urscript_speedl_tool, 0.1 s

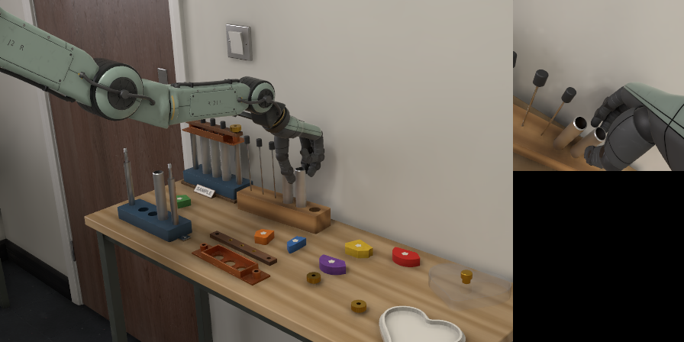R 66 618 1579, 6 100 6, 75 -8 66, 33, tips 19 30 149, 30 82 150, 8 82 150, -13 48 80. Base. Camera 749, -2 36 93, 100 5 0

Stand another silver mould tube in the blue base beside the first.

speedl(in_tool([0.000, 0.000, 0.000, 0.00, 0.00, 0.00]), a=5)
rq_move(182)
set_thumb([0.000, 0.000, 0.000])
set_index([0.000, 0.000, 0.000])
set_middle([0.000, 0.000, 0.000])
set_ring([0.000, 0.000, 0.000])
set_base([0.000, 0.000, 0.00])
